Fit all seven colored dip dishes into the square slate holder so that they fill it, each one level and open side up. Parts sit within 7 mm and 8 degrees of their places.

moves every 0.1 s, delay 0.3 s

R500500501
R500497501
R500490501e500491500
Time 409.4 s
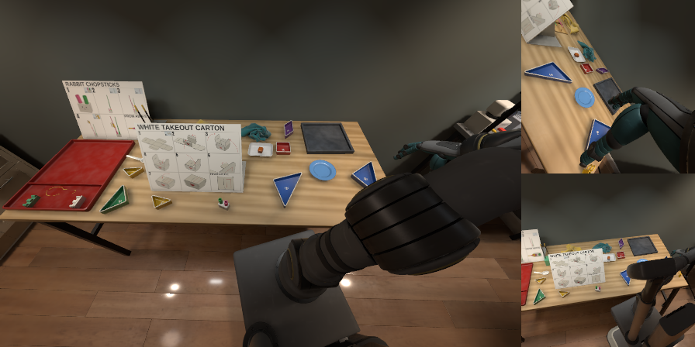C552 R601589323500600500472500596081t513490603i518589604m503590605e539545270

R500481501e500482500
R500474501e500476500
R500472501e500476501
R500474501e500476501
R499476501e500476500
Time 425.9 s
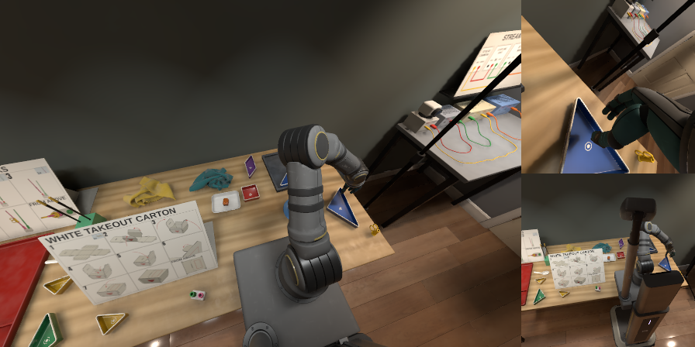C552 R599664350484599498595516526031t513517604i518561605m504561605e523566319

R505504494500504499500
hold
hold
R500500501
hold
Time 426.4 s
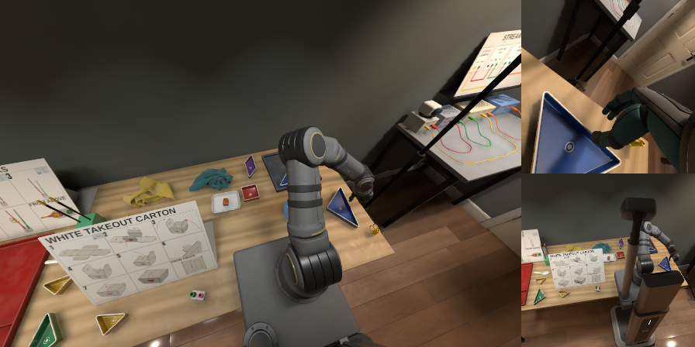C552 R604667344486599499598514511031t513517604i518561605m504561605e524570323

R500502501t500502500i500498500m500498500
R499513500499500500500t500505500i500496500m500495500
R498524500
R497529500i500496500m500495500
R498526500t499503500i500496500m500495500
R499521500t499503500i500496500m500495500
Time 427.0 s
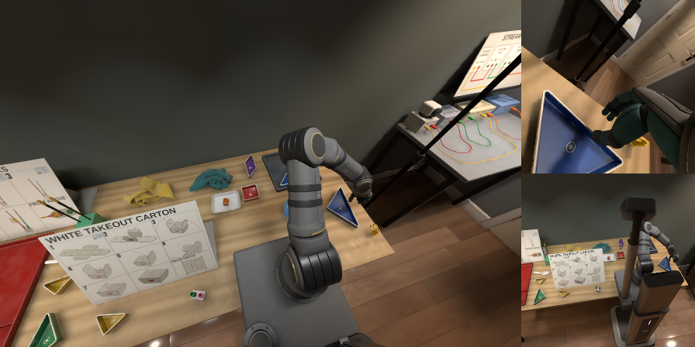C552 R604671344487599498598514511024t513521604i518558605m504557605e526572324

R500515500t500503500i500496500m500495500
R500508500t500503500i500496500m500495500
R500503500t500504500i500496500m500495500
Ri500496500m500495500
Rt500504500i500496500m500495500
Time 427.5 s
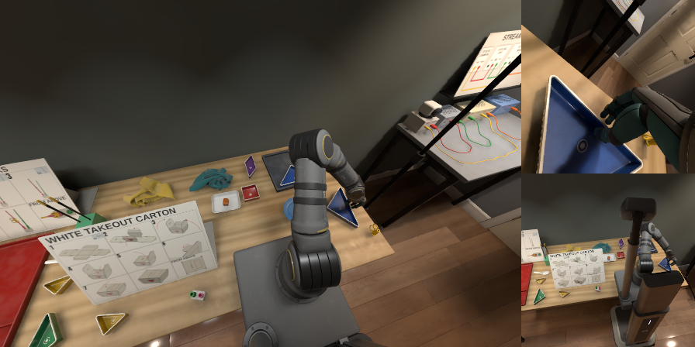C552 R603681344487599498598514511014t513525604i518552605m504550605e532574326

Rt500504500i500496500m500495500
Rt500504500i500496500
Rt500504500i500495500m500500499
Rt500499500i500495500
Rt501511496i499494497m500495497
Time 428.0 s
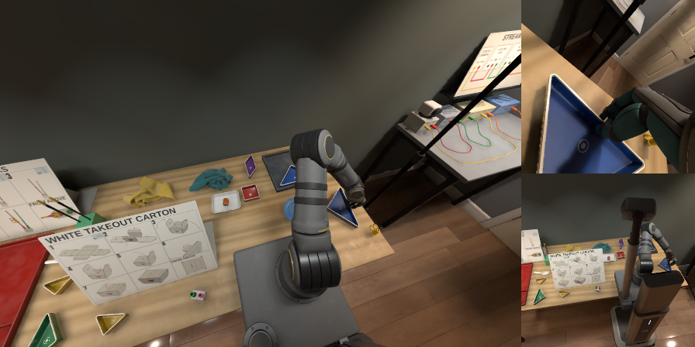C552 R603681344487599498598514511003t513530604i518546605m504544606e532574326

Rt503523489i498487492m500490495
Rt504532482i498481488m500487494
hold
Rt504530483i501482490
Rm499489494
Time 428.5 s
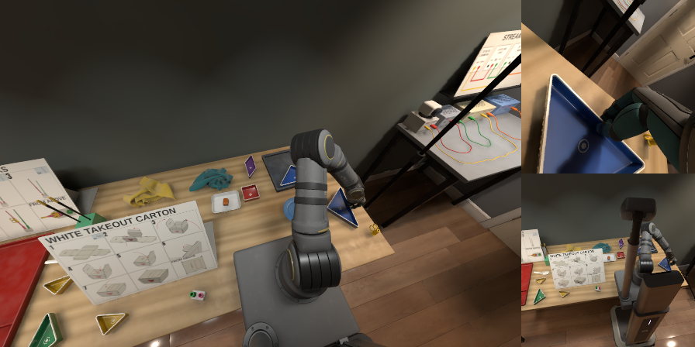C552 R603681344487599498598514511000t513532604i515543604m504543604e532574326

hold
hold
hold
R500498500t505529484
hold
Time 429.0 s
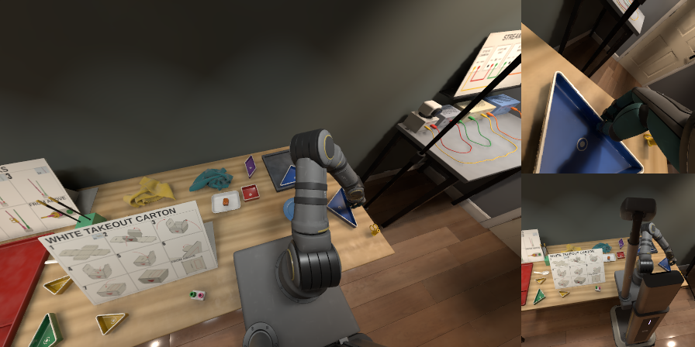C552 R603681344487599498598513511000t513532604i517543604m504542605e532574326

hold
Rt503530483
hold
hold
hold
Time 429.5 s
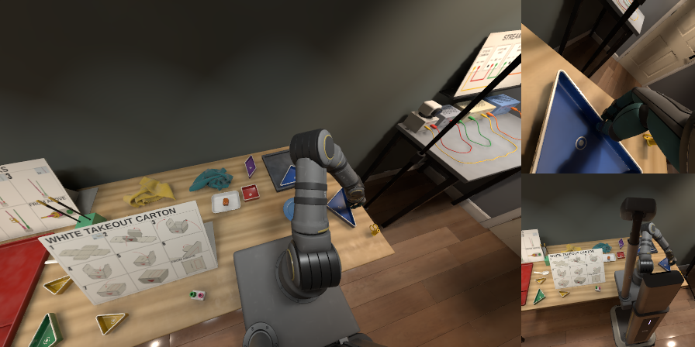C552 R603681344487599498598513511000t514532604i517543604m503542605e532574326

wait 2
R500493501
R500484501
R500470501e478496496
R500458500e474493493
R500451501e474490489
R500453500e479489488
R500469500499501501500e488494492
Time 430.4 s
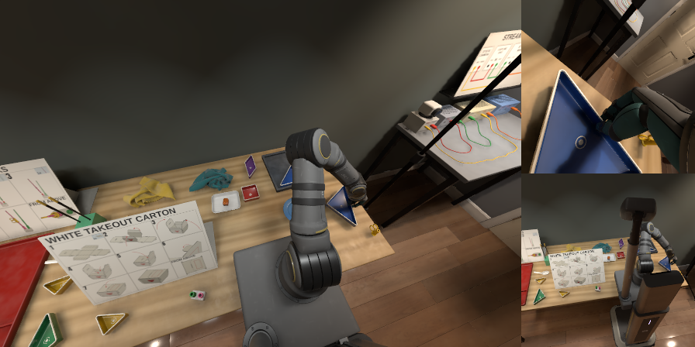C552 R603673344487599498598513511000t514532604i517543604m503542605e525572324

Re495498497
hold
hold
hold
hold
